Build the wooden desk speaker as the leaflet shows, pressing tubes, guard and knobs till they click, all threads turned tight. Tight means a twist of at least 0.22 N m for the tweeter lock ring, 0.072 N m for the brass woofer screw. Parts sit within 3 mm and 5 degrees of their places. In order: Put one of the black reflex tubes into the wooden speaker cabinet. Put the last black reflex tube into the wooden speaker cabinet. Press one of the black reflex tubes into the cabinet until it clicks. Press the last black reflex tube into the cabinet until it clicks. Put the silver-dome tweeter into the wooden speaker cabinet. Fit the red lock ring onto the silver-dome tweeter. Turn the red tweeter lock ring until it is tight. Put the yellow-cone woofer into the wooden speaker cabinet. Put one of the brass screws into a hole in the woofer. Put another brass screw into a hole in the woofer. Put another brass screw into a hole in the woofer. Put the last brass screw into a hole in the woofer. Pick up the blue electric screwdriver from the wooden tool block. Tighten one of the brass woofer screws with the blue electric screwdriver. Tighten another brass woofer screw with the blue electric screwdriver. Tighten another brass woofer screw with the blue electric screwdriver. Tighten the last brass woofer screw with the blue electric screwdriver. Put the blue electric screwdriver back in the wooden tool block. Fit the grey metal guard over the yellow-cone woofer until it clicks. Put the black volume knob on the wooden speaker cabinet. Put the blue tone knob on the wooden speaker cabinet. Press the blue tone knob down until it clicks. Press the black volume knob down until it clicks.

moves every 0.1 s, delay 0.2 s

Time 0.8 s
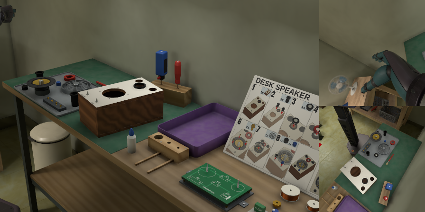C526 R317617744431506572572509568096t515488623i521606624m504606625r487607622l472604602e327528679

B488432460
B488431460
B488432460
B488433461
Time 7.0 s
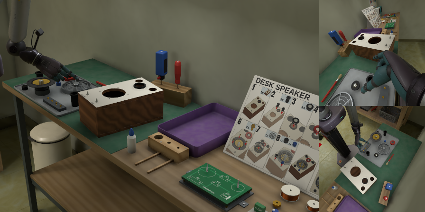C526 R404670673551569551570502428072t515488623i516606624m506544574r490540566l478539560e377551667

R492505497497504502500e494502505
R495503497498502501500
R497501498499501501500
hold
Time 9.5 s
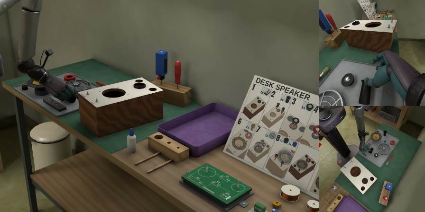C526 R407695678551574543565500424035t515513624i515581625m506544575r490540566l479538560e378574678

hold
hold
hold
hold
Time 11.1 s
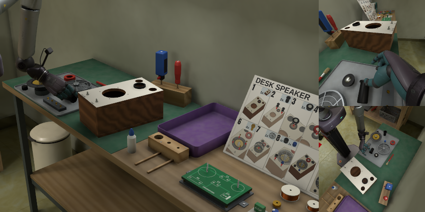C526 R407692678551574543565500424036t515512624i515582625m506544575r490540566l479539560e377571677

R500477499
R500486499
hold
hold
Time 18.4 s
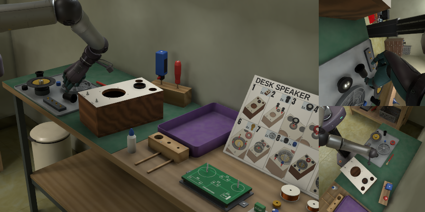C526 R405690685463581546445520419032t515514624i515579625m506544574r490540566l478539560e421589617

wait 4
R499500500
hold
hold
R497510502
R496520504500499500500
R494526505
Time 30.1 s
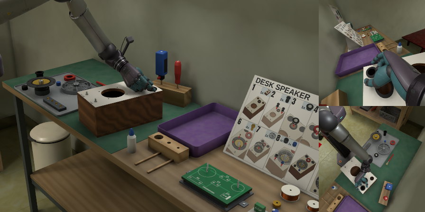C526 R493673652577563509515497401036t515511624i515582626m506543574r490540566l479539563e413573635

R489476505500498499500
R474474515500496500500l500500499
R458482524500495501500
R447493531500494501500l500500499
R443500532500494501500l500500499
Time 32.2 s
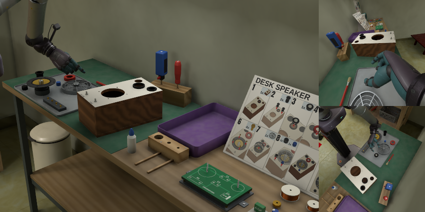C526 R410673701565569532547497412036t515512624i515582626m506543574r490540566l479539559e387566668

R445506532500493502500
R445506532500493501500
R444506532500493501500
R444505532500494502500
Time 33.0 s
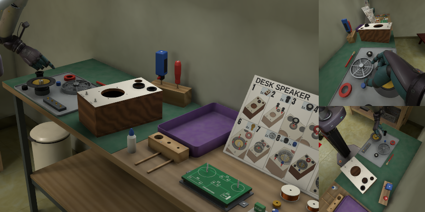C526 R370677725557572541559499420036t515512624i515582626m506543574r490540566l479539559e364577685

R464515520500495501500
R475516513500496501500
R488511506
hold
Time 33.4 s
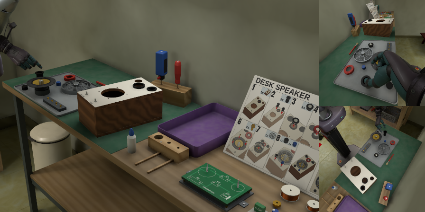C526 R354680734552573544565500424036t515512624i515582626m506543574r490540566l479539559e352584690

hold
hold
hold
hold
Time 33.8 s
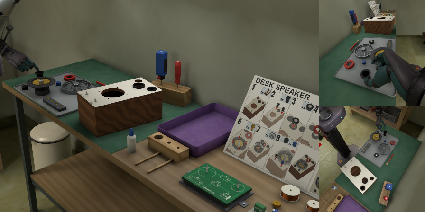C526 R350684737551573546567500426036t515512624i515582626m506543574r490540566l479539559e349587691

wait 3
R500499498
hold
hold
R504507502
R507516506
R510523508
R509523508
R507521506
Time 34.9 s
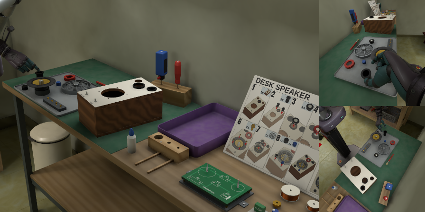C526 R351687738551573545567500425036t515512624i515582626m506543574r490540566l479539559e349589691

R505517504
R504510502
R502504500
hold
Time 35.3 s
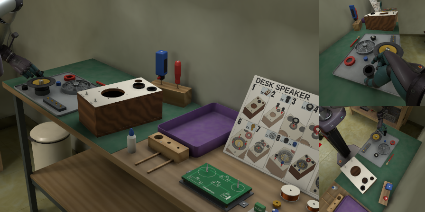C526 R354695741551573545567500425036t515512624i515582626m506543574r490540566l479539559e348596692

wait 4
Rt500505500i500495500
hold
Ri500495500
Rt500504500i500495500
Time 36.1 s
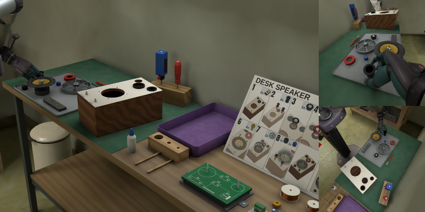C526 R354696741551573546567500426035t515512624i515581626m506543574r490540566l479539559e348597692

Rt500504500i500495500
Rt500504500i500494500
Rt500504500i500494500
Rt500504500i500494500
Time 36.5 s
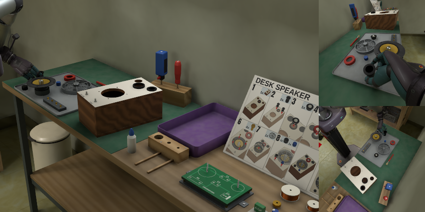C526 R354696741551573546567500426026t515518624i515574626m506543574r490540566l479539559e348597692

Rt500504500i500494500
Rt500505500i500494500
Rt500501500i500498500
Rt500507499i501492498m500500499r500500499
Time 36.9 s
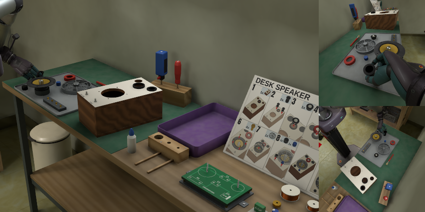C526 R354696741551573546567500426019t515522625i515568626m506543574r490540566l479539559e348597692

Rt501514497i502486496m500500497r500500497l500500498
Rt501518495i502483494
R500493498m500500497r500500497l501500497
R501482498500501500500t501519495i502482494m500500497r500500497
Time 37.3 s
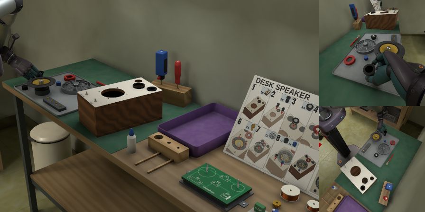C526 R354696741551573546567500426017t515523625i515566626m506544573r490540565l479539559e348597692

R506469496500505500500m500500497r500500497l501501497
R514458491500509500500m500500497r500500497
R526455485500513500500
R538459479500515500500m500500497r500501497l500500498e534472488
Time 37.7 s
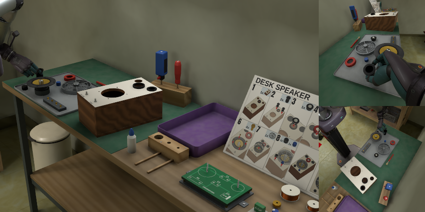C526 R354692741551573545566500425016t515524624i515565625m507544570r490540562l479539556e349593691

R547468474500516500500
R552476471500516499500m500500497l500500498
R553482470500515499500
R554486469500515500500m500501498r499501499l500501499
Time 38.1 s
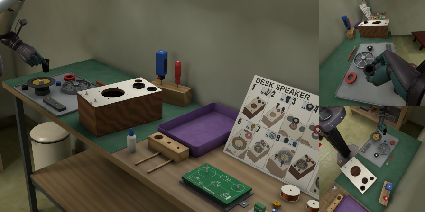C526 R364678736557573537554500416016t515524624i515565625m507544567r491540559l479540553e360583688

R555488469500515500500
R556489469500516500500
R556490469500516500500m500501499r500501499l500501499
R556489469500516500500
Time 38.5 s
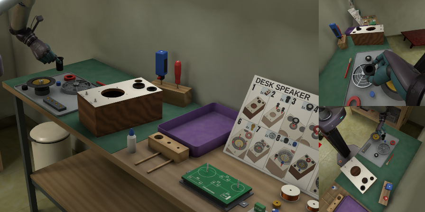C526 R386671724564573524536500407016t515524624i515565625m507545564r490541557l479541552e373577681

R556489470500515500500
R555489470500515500500
R555490470500515499500
R556489469500516499500
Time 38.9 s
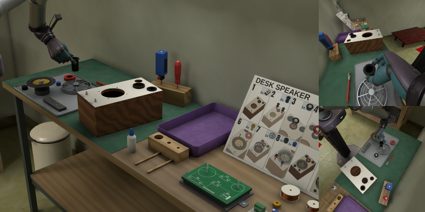C526 R406668713567573512517500401016t515524624i515565625m507545563r490542556l478542551e384573673

R556490469500516500500
R556489469500516500500
R556490469500515500500
R556490469500515500500
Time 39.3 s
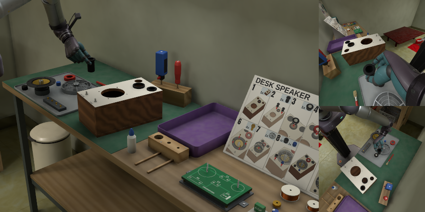C526 R426665702568573499498500400016t515524624i515565625m507546563r490542556l478542551e393572665

R556489469500515500500
R556489469500515500500
R556490469500515499500
R556491469500515499500
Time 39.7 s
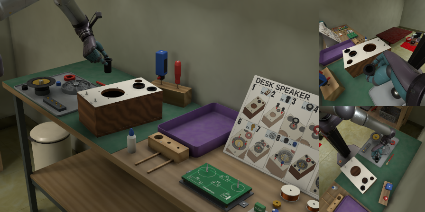C526 R446661692567573486479500402016t515524624i515565625m507546563r490542556l478542551e400573658

R554493471500515499500
R552498472500514500500
R541506477500512500500
R528513484500508500500
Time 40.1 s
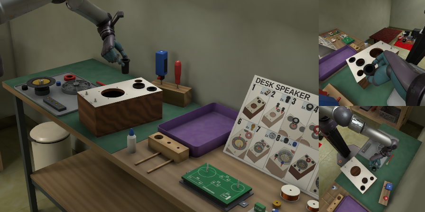C526 R466658681563573473461500408016t515524624i515565625m507546563r490542556l478542551e405580654

R514514491500504499500
hold
hold
hold
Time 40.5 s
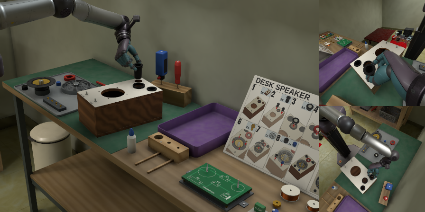C526 R478662674559573466451499413016t515524624i515565625m507546563r490542556l478542551e406593655

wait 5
R499500499
hold
hold
hold
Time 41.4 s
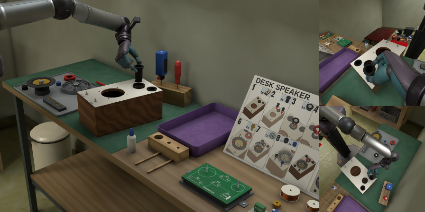C526 R478662674560573466451500413016t515524624i515565625m507546563r490542556l478542551e406594656

R498501499
R498503499
R498504498
R498504498
R499505498
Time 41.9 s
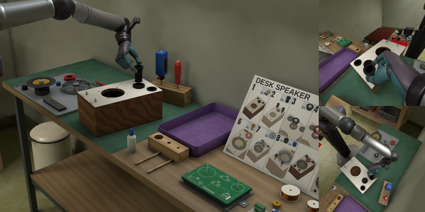C526 R478663674560573466451500413016t515524624i515565625m507546563r490542556l478542551e406594656

R499506499
hold
R499502499
hold
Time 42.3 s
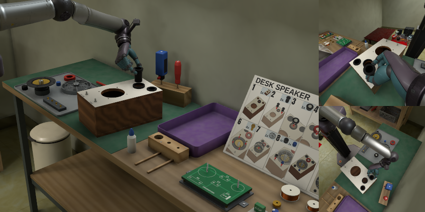C526 R478665674560573466451500413016t515524624i515565625m507546563r490542556l478542551e406596656

hold
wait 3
R499508499
R499516499
R499522499
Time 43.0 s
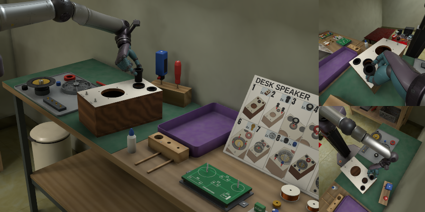C526 R478666674560573466451500413016t515524624i515565625m507546563r490542556l478542551e406596656

R500519499
R500512499
R499505499501500500500
hold
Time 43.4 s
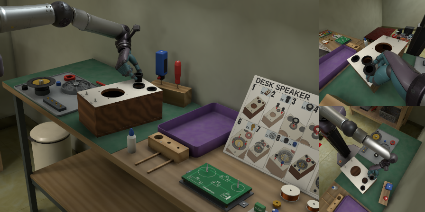C526 R478672674560573466451500413016t515524624i515565625m507546563r490542556l478542551e405602657

hold
Rt500518495i503482495r500501500
Rt499514497i502486497
Rt500505499i501495499
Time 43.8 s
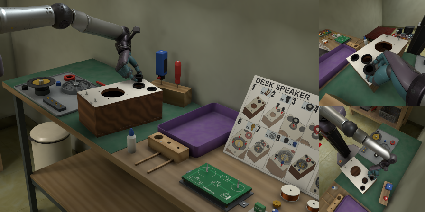C526 R478673674560573466451500413016t515524624i515565625m507546563r490542556l478542551e404603657

Rt500499500i500501500r500499500
Rt500496500i500503499
Rt500495500i500505500
Rt500485500i500516500m500499505r500500503l500499504
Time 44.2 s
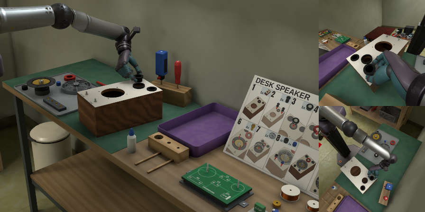C526 R478673674560573466451500413017t515524624i515567626m507545563r490543556l478542551e404603657

Rt499484500i500518500m500498507r500499504l500499503
Rt499485499i500517499m500498507r500499508l501498506
Rt500496500i500511499m499500506l500499503
Rt500503500m499500505l500500503
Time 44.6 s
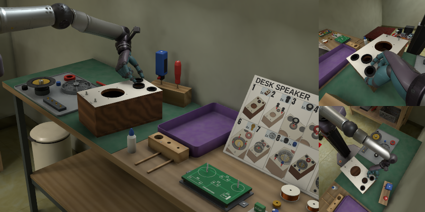C526 R478673675560573467451500413035t516512624i515579626m507544567r490542559l478541553e404603657

Rt500506501i500502500r500500502l500500502
Ri499499500m500500502r500500502
Ri499495500
Rt500501500i500493501l500500501
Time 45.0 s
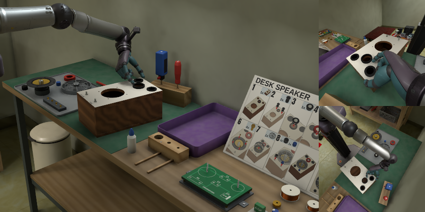C526 R478674674560573466451500413042t515509624i516589625m506544574r490541565l478540557e404604657

Ri500492501
Ri500494501
Ri500495500l501499501
hold
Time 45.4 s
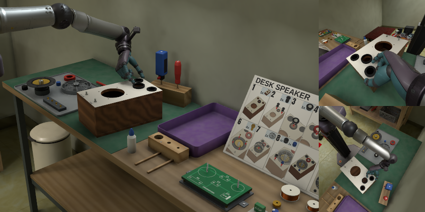C526 R478673674560573466451500413037t515512625i515584625m506544574r490541566l478540559e404603657

hold
Ri499499500
hold
hold
Ri499500500
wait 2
Ri499500500
R499498499
R499490498500499502500i499501500
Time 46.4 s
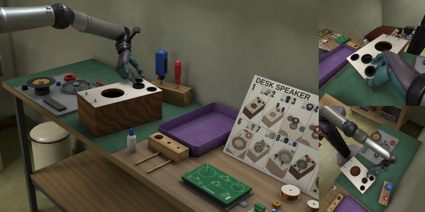C526 R478673674560573466451500413035t515512625i515581626m506544574r490541566l479539560e404603657

R498482498499496504500
R498481497499491508500i500501500
R497487496498487511500i501500500
R497493496498485514500i501500500
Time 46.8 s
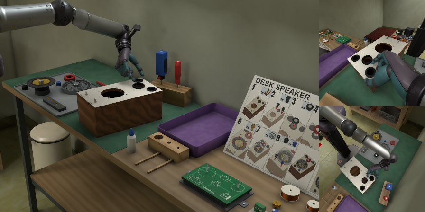C526 R477670674558574467453498412036t515512625i514581626m506544574r490541566l479539560e405600657

R497495497497484515500
R496495497497484515500
R496495497497483515500
R496496497498484515500
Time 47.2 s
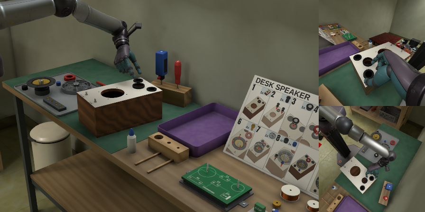C526 R476668674552582474469490406036t515512625i515581626m506544574r490541566l479539560e408591652

R496498497498484515500
R496499497498484515500
R497501497497483515500
R498502498497483515500
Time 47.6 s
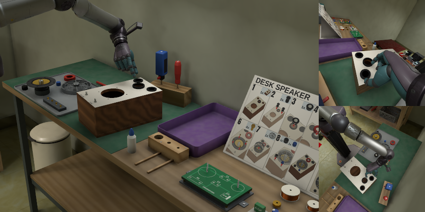C526 R475667673541589481491483402036t515512625i515581626m506544574r490541566l479539560e409584648

R499503498497484515500
R500503499498485514500
R500503499498486513500
R500503499499488510500
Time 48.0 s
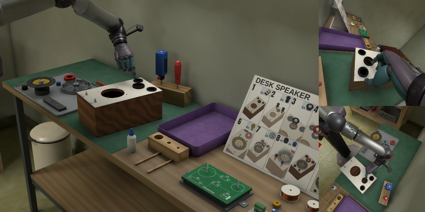C526 R474668673525595484517480404036t515512625i515581626m506544574r490541566l479539560e411580645

R500502499499491507500
R500501499499495504500
hold
hold
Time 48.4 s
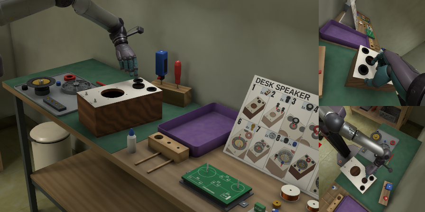C526 R474669673516598485533481407036t515512625i515581626m506544574r490541566l479539560e412579643

hold
Ri500501500
Rt516507501i500510499m500500505r500499501
Rt543530493i503531494m499511532r499500516l500499504
Rt554553477i506547483m497554551r496526548l496507529
Rt537569460i508545478m498597530r492578547l488542544
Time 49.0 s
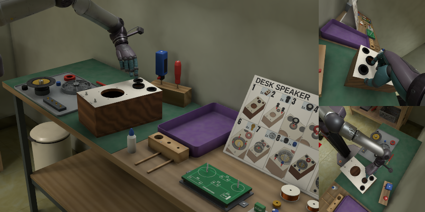C526 R474670673515598485534481408036t515512625i515582626m506544574r490541566l479539560e412579643

Rt502567454i509531479m500598495r493598518l477575526
Rt485545468i506515487r496576488l482574500
Rt489518487i503504496m501514491l494542486
Rt497500501i497490510m500493506r500510491l500511492
